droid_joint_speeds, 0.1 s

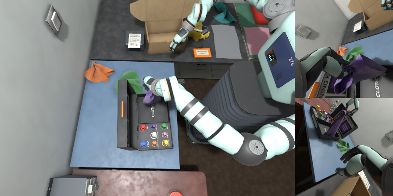R joints 49 77 -50 122 77 -55 43, 469 -215 162, 7 5 -100, 82 57 8, 26, tips 13 20 104, 17 59 105, 3 58 105. L joints 86 43 -71 75 103 -58 18, 621 59 216, 3 -3 -100, -68 73 -4, 0, tips 12 -23 103, 17 -35 103, 3 -35 104. Torso joints 265. Base. Camera 647 379 870, -2 -39 -92, -100 1 2

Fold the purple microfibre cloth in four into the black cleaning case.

[0.00, 0.00, 0.00, 0.00, 0.00, 0.00, 0.00, 0.67, 0.000, 0.000, 0.000, 0.000, 0.000, 0.000, 0.000, 0.000, 0.000, -0.07, 0.01, 0.00, 0.01, -0.05, 0.06, -0.03, 1.00, 0.000, 0.000, 0.000, 0.000, 0.000, 0.000, 0.000, 0.000, 0.000, 0.000, 0.000, 0.000, 0.00]
